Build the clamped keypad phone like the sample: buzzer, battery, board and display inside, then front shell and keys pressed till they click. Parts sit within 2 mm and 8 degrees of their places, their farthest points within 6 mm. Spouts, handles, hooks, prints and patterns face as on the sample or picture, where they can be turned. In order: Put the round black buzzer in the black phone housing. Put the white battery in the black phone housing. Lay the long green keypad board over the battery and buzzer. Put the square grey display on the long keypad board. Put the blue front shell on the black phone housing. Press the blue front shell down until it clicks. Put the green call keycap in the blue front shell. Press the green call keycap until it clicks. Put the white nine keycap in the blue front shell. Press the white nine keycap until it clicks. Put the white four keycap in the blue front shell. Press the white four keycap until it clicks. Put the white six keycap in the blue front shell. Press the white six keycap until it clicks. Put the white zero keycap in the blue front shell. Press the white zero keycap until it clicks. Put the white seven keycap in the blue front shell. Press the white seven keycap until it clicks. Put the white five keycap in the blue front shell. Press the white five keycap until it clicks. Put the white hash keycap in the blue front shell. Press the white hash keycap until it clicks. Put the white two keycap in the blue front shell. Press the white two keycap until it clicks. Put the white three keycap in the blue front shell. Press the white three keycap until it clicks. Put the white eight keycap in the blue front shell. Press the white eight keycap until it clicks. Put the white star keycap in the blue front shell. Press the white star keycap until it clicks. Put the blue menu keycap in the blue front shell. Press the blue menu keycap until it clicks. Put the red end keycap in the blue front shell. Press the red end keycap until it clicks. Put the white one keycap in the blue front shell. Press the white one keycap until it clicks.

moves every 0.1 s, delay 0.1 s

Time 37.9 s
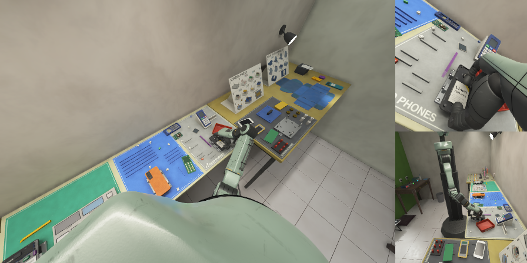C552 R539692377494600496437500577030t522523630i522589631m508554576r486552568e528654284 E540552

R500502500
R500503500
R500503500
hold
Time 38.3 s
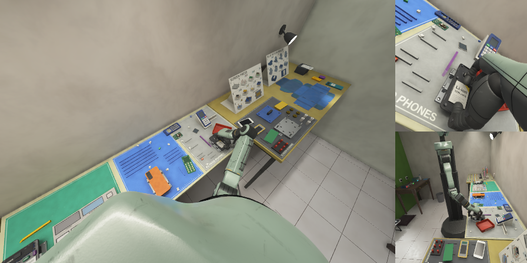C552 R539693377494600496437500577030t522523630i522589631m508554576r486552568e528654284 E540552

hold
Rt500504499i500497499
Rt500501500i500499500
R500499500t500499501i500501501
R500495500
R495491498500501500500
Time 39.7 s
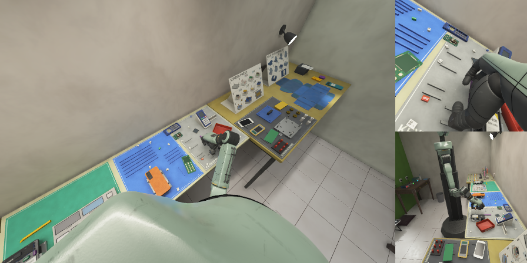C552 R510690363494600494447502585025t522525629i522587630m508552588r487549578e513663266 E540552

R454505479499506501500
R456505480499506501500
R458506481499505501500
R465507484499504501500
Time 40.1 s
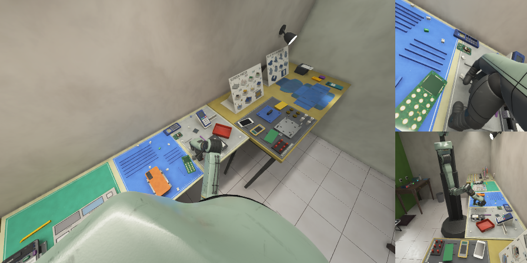C552 R488693353492599493456503590028t522524628i522589630m508552590r487548580e508665253 E540552

R473509488499503501500
R481510492
R489509495500501501500
R495506497
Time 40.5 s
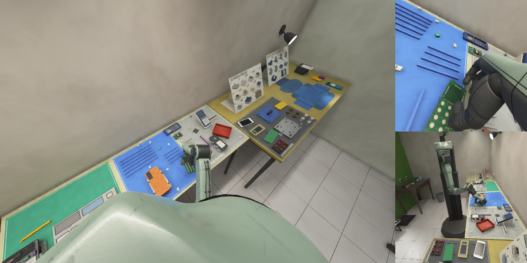C552 R481696350492599492458503591028t522524628i522589630m508552590r487548580e507666247 E540552

hold
hold
R500500501
hold
R500502500
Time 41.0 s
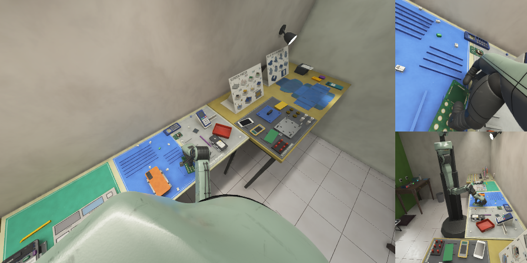C552 R481697350491599492458503591028t522524628i522589630m508552590r487548580e507666247 E540552

R500505500
R500506500
R500505500
R500504500
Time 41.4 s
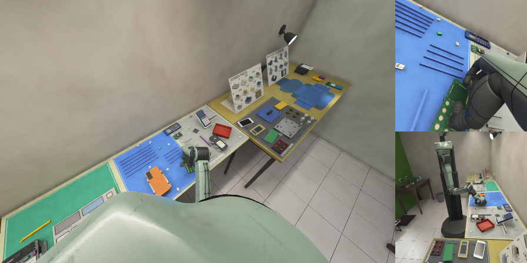C552 R481699350491599492458503591028t522524628i522589630m508552590r487548580e507666246 E540552

hold
R500501500
Rt500501500i500499500
Rt500505500i500495500
hold
Rt500504500i500495500
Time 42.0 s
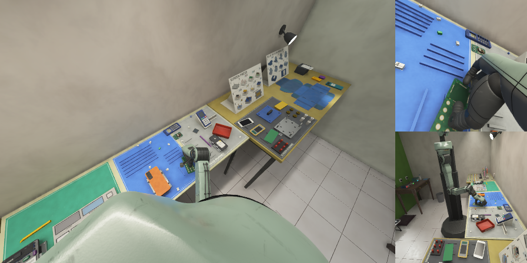C552 R481700350491599492458503591024t522526629i522586630m508552590r487548580e507666246 E540552

Rt500499500i500500501
Rt500501499i500498499m500500499r500500499
Rt501504499i501496499m500500496r500500497
Rt501506499i501495499r500500496
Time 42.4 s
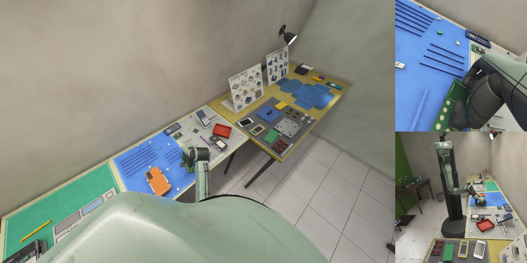C552 R481700350491599492458503591024t522526628i522585630m508553589r487549579e507666246 E540552

R500500500i501495499m500500496
R500497500t500506498i500494498m500500496r500500497
R500493501m500500496r500500497
R502488502i501493498m500500496r500500497
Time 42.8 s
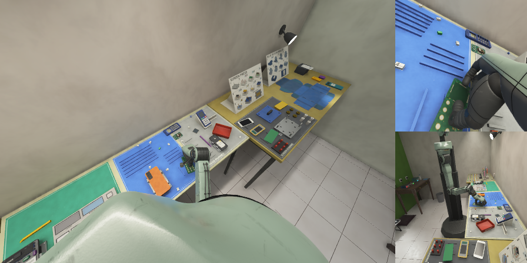C552 R481699350491599492458503591023t522527629i522585630m508553583r487549575e507666247 E540552

R506485504m500500496r500501497
R514484511500498499500
R523485518501496499500m500500497r500501497
R532489525501495499500
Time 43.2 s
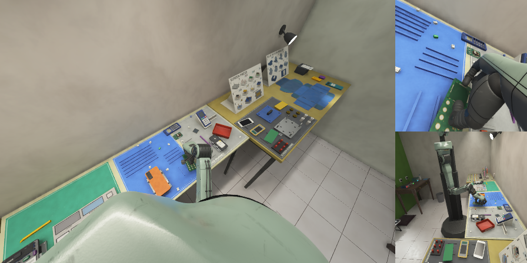C552 R485692354492599493456503590023t522527629i522585630m508553579r487550571e507665254 E540552

R539492529501494498500m500501497r500501497
R542493532502494497500
R543494532503494497500
R542494532503494498500
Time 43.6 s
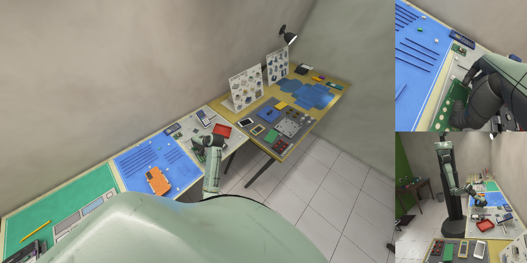C552 R502689367495600495448502586024t522527629i522585630m508554576r487551568e512662269 E540552

R542494532502494498500
R541495531502494497500
R538497528503495498500
R530502523502496498500
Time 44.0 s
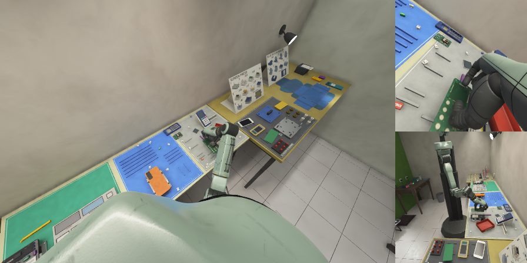C552 R521687381498600498440501580024t522527629i522585630m508554576r487551568e521655284 E540552

R523507517502497498500
R514509511502498499500
R508507506501499499500
R504504502
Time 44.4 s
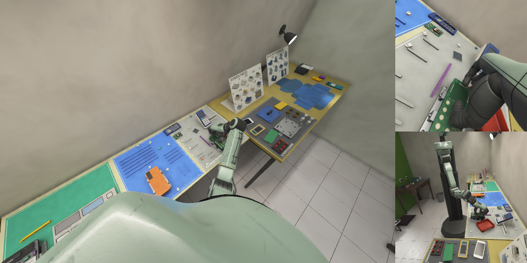C552 R530690387500600500437500578024t522527629i522585630m508554576r487551568e525652289 E540552

hold
hold
hold
R500500500500499502500
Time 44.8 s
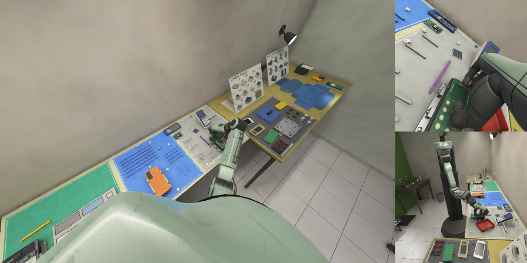C552 R531691388500600500437500577024t522527629i522585630m508554576r487551568e525652289 E540552

R500501500499499504500
R500503500499500503500
R500504500
R500503500
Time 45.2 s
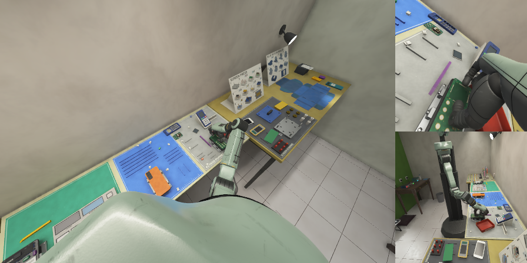C552 R530692388497600499436499577024t522527629i522585630m508554576r487551568e525652289 E540552

R500502500
R500502500
hold
hold
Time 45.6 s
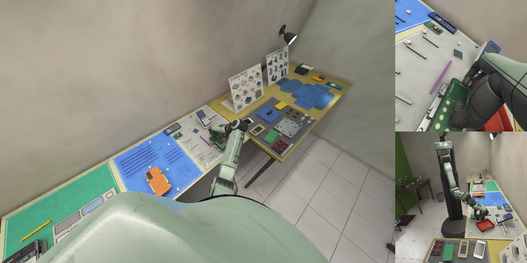C552 R530693388497600499436499577024t522527629i523585630m508554576r487551568e525652289 E540552

hold
Rt500503499i501496499r500501500
Rt500499500i500499500r500500501
Ri500501500r500499500
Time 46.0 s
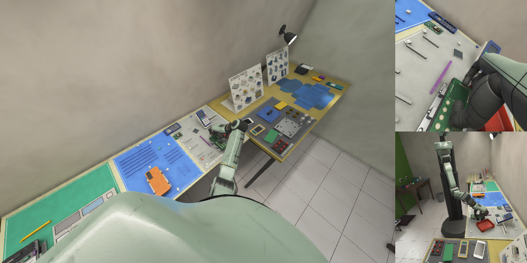C552 R530693388497600499436499577024t522527629i523585631m508554576r487551568e525652289 E540552

Rt500499500r500499500
Rt500499500i500502500m500500501
Rt500498500i500503500m500499506r500499505
Rm500498509r500499506
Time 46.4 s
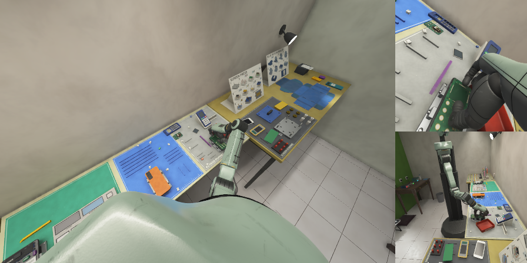C552 R530693388497600499436499577026t522525629i523586631m508554576r487550568e525652289 E540552

Rm500498509r500500508
R500498500m500500507r500499507
R499494500m500501505
R495490503500498500500
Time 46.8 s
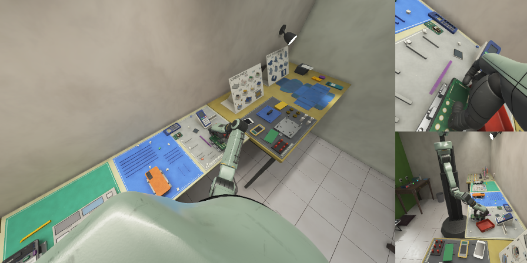C552 R530692388497600499436499577027t522524629i523589631m508552587r487549578e525652290 E540552

R487488508500496500500r500500501
R477491514500494500500t500501500i500499500
R468497520501492499500
R462503523501490499500
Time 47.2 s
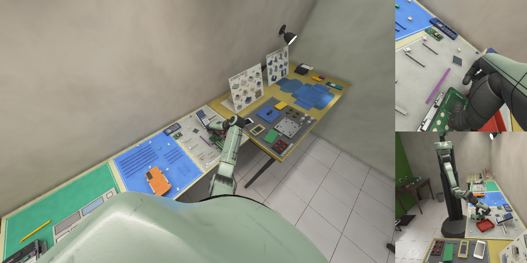C552 R523688393497600499431499572027t522524629i523588631m508552589r487548579e523649296 E540552

R458507525500489499500
R458510526501489499500
R461510524501490499500
R467510520501491499500
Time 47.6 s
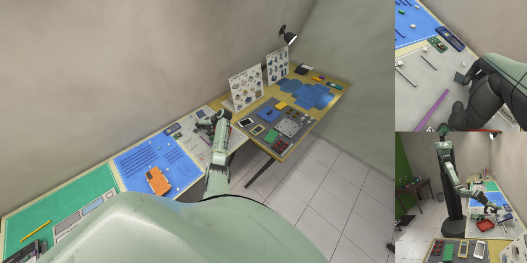C552 R505692403499600499420500560026t522525629i523588631m508552589r487548579e518641307 E540552

R473511516501493500500
R482511511501495500500
R490509507
R496505503501499500500
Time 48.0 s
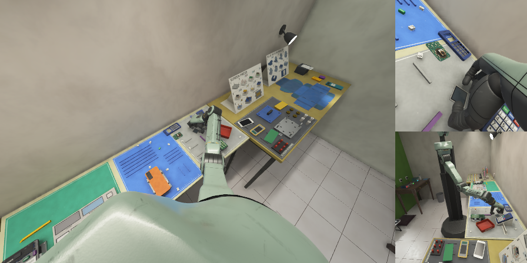C552 R495696410500600499414501552026t522525629i523588631m508552589r487548579e514635314 E540552

R499502500
hold
hold
R500502500
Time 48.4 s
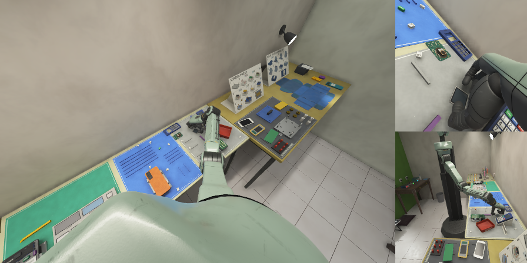C552 R494697410500600500414500551026t522525629i523588631m508552589r487548579e514635314 E540552

R500505500
R501506500
R501505500
R500504500
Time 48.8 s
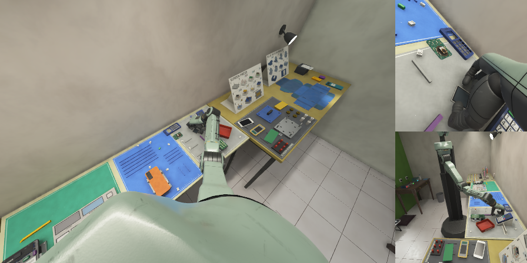C552 R494699410500600500414500551026t522525629i523588631m508552589r487548579e514635314 E540552

R500504500
R500503500
R500502500
hold
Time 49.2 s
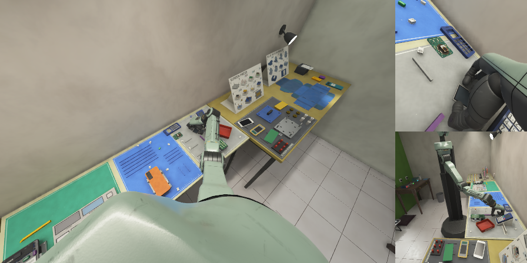C552 R494701410500600500414500551026t522525629i523587630m508552589r487548579e514635314 E540552

hold
Rt500502500i500498500
Rt500505500i500495500
Rt500505500
Rt500504500i500495500
Rt500499500i500499500
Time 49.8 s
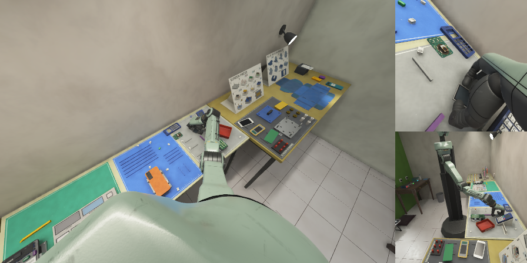C552 R494701410500600500414500551021t522528629i523583631m508552589r487548579e514635314 E540552

Rt500501499i500497499m500500499r500500499
Rt500503498i501495498m500500496r500500496
hold
R500499500t500506498i501494498m500500496r500500496
R500497500m500500496r500500497
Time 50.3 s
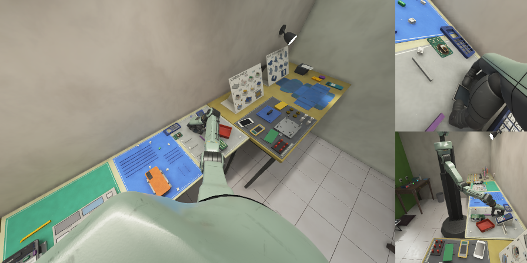C552 R494701410500600500414500551021t522528629i523583630m508553585r487548575e514635314 E540552

R500493500m500500496r500500497
R503490498500501500500t500505498m500500496r500501497
R506489495500502500500
R513489491500504500500m500500496r500501497
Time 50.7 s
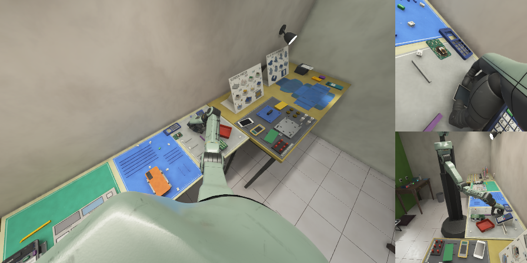C552 R495697409500600500415500553021t522528629i523583630m508553580r487549571e515637312 E540552

R520488487500505500500
R527488482500507500500m500501497r500501497
R533488478500509500500
R537488474499511500500
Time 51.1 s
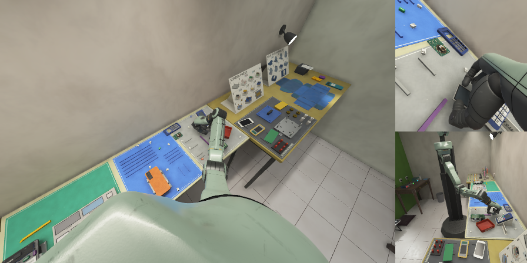C552 R507692402500600501421500562021t522528629i523583630m508554576r487550568e518644303 E540552

R538488474499511500500r500501499
R536492475499510500500
R533496478499509500500
R527502482500507500500
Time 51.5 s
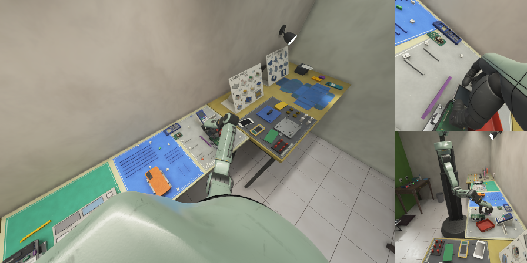C552 R522688391500600501432500573021t522528629i523583630m508554576r487551567e522651292 E540552

R520508487499506500500
R512509492499504500500
R507507496
hold
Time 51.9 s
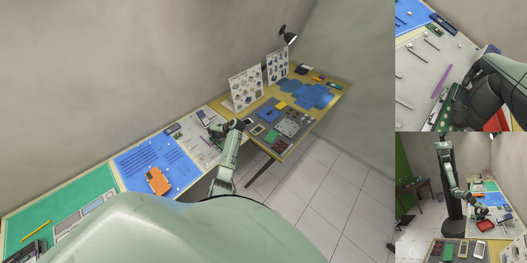C552 R529691387500600500436500577021t522528629i523583630m508554576r487551567e524653288 E540552

R501501499
hold
hold
R500502500499500501500
R500503500
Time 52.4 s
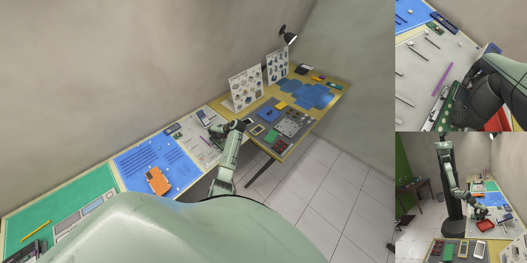C552 R529691387499600500436500577021t522528629i523583630m508554576r487551567e524653288 E540552

R500503500499499501500
R500502500
hold
hold
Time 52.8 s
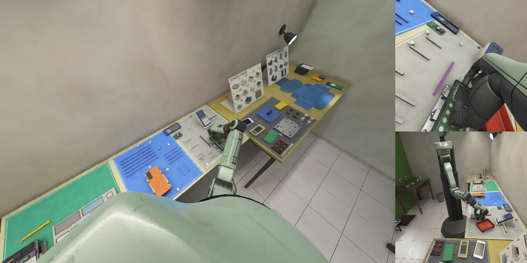C552 R529692387498600499436500577021t522528629i523583630m508554576r487551567e524653288 E540552

Rt500503499i500497499
Rt500499500i500499500
Ri500501500
Rt500499500
Rt500499500i500502500
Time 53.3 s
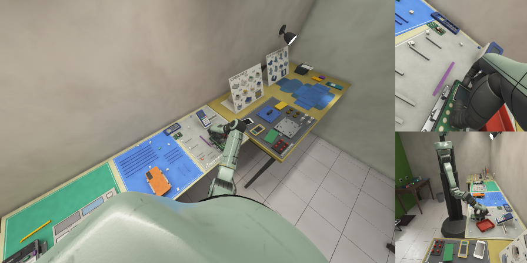C552 R529692387498600499436500577023t522527629i523584630m508554576r487551567e524653288 E540552

Rt500498500i500502500
Ri500503500
Rm500500501r500499501
R499498500m500499506r500498505
R498493500m500498509r500497507
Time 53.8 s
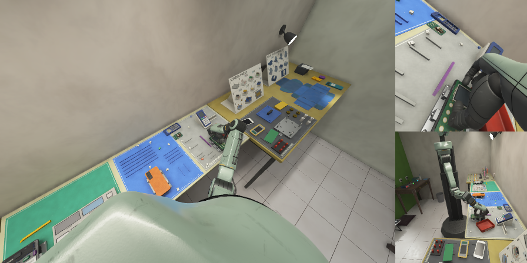C552 R529692387498600499436500577026t522525629i523587630m508554577r487551568e524653288 E540552

R492489502m500499509r500498508
R482487505500501500500m500500506r500499507
R471490507t500504500i500497500m500501505r500500505
R461495510501501500500t500508500i500493500
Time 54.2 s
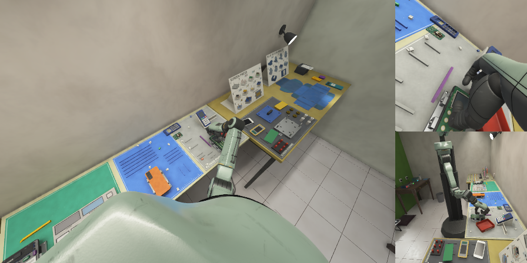C552 R523688388498600499436500577025t522525629i523587630m508552587r487548578e521652290 E540552

R453500512501502500500t500510499i501490500
R449502513t500510499i501493500
R448503513500501500500t500507500i501495500
R448504513500502500500t500495500i500499500
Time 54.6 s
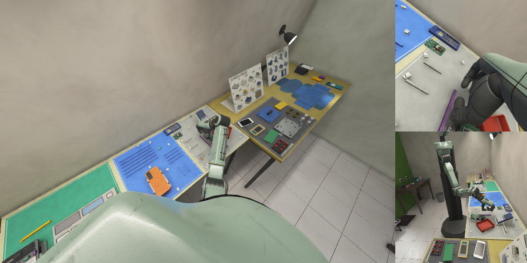C552 R499688394499600499438500578008t522538629i524577630m508553590r487548579e513652291 E540552

R448504513501502500500t500495499i500496499m500500498r500500499
R447503513501502500500t500497500i500498500m499500500r500500501
R447503513501502500500t500503500
R448503513t500504501m500500501r500500501
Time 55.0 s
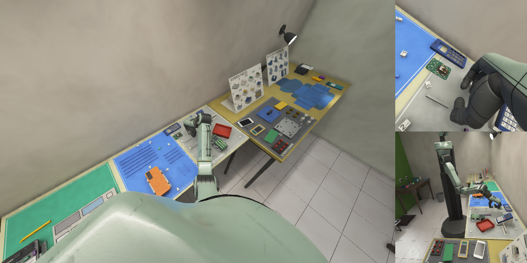C552 R479689399499600499440501580011t522534628i524574630m508553589r487548579e504650295 E540552

R449503513501501500500t500504500
R452504512501502500500t500501499i500498499r500500499
R458506511t500500499i500499500r500501500
R467509508501501500500t500499500
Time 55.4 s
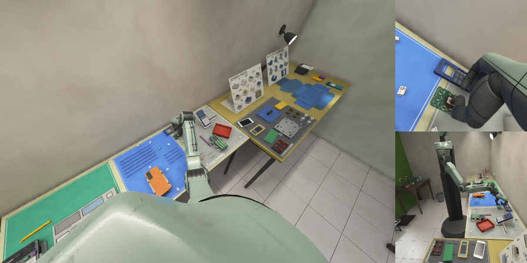C552 R457691404500600499442501582007t522537628i524573630m508553589r487548580e494646300 E540552

R478510506t500502500i500498500m500500499r500500499
R487509504t500501500i500501500m500500501r500499500
R494506502i500499500m500500501
R499503500t500501500i500501500
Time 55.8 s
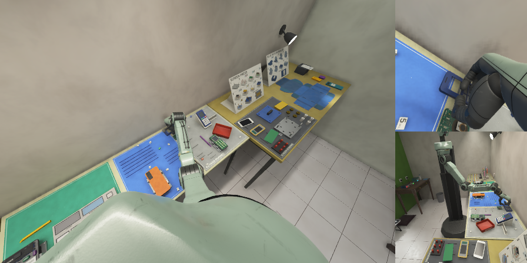C552 R448695407500600500443500582006t522538628i524573630m508552590r487548579e491644302 E540552

hold
hold
hold
R500504500m500500499
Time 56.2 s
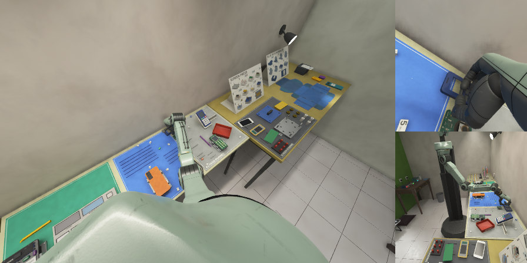C552 R448696407500600500443500582005t522539628i524574630m508553590r487548580e491644302 E540552

R500508500
R500508500
R501506500
R501504500
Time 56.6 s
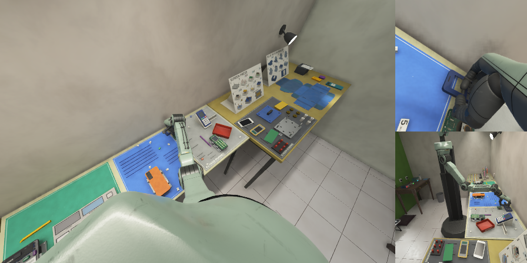C552 R447699407500600500443500582005t522539628i524574630m508553589r487548580e491644302 E540552

hold
hold
Rt500501500i500499500
Rt500504500i501495500
hold
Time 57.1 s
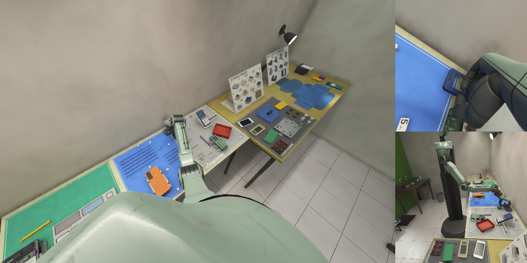C552 R448699407500600500443500582003t522540628i524572630m508552589r487548580e491644302 E540552

Rt500504500i501495500
Ri500495500
Rt500503500i500495500
Rt500500499i500499499
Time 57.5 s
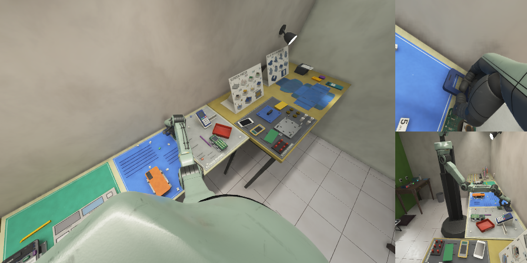C552 R448699407500600500443500582000t522543629i525567631m508552589r487548580e491644302 E540552

Rt501503498i501497497m500500498r500501498
Rt501506496i501495496m500500496r500500496
Ri501494497
Rt501507497i501493497m500500496r500500496
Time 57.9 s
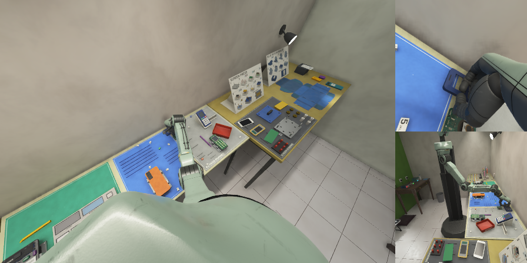C552 R448699407500600500443500582000t522543628i525568630m508553586r487548576e491644302 E540552

Rm500500496r500500497
R500499500m500500496r500500497
R500496500m500500496r500501497
R500493500
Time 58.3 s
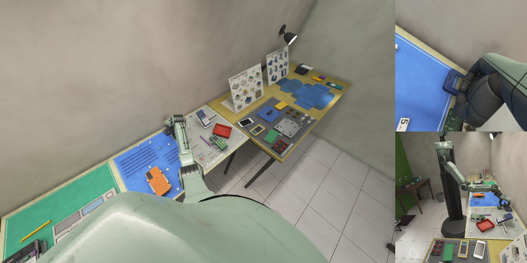C552 R448699407500600500443500582000t522542628i525567631m508553581r487548572e491644302 E540552

R501490499500501500500m500500496r500501497
R503487499500502500500
R508486497500505500500m500501497r500501497
R516486495500509500500
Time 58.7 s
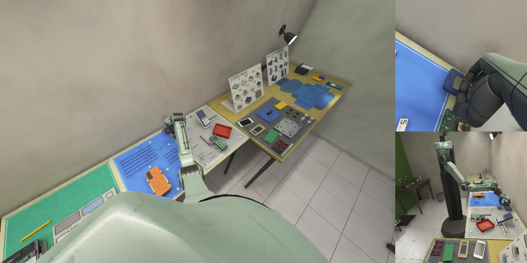C552 R449693406500600500446500584000t522542628i525567631m508553577r487550569e492645300 E540552

R524489492500514500500
R529491490499517500500i501493496r500502499
R530494490499517500500
R530496491500518499500
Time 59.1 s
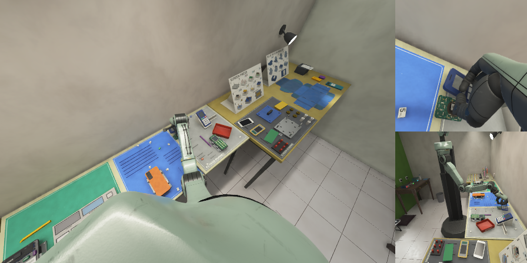C552 R461689403499600500467500594000t522542628i525567631m508554576r487552567e495650294 E540552

R531498490500518499500
R531498490500518500500
R531498490500518500500
R531497490499518499500
